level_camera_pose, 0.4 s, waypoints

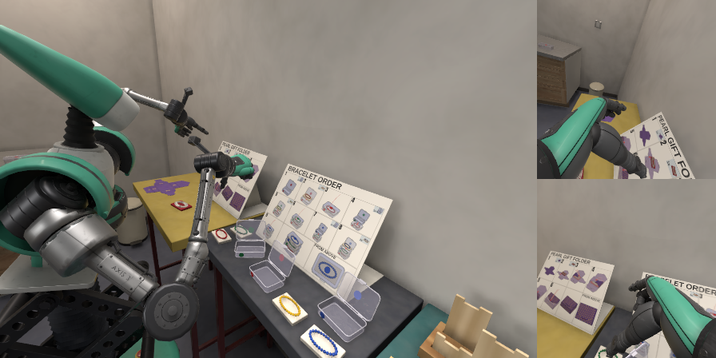R -101 267 801, -12 76 64, 71 -39 59, 72, tips 15 -12 123, 15 106 124, 6 43 74, -10 40 66, -21 39 60. L -312 167 1128, 52 58 63, 77 0 -64, 96, tips 15 12 123, 21 -106 124, 4 -106 125, -13 -107 122, -28 -104 102. Base. Camera 521, 1 32 95, 100 -3 0
R475567450488576564571461559072t500500500i500500500m500500500r500500500l500500500 L422542532552558563577500436096t500500500i500500500m500500500r500500500l500500500 B500500500

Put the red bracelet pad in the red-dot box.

R470574447494594534536470588072
